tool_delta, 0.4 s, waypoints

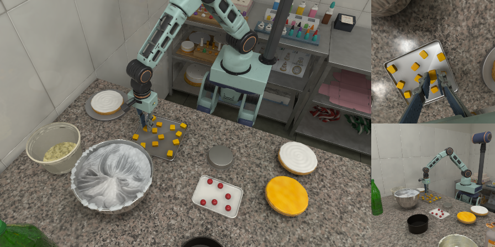R -136 838 702, 0 100 0, -89 0 46, 19. Base. Camera 1784, 3 76 65, 100 -3 0

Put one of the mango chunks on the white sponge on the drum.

R475633489500500505498 B500500500
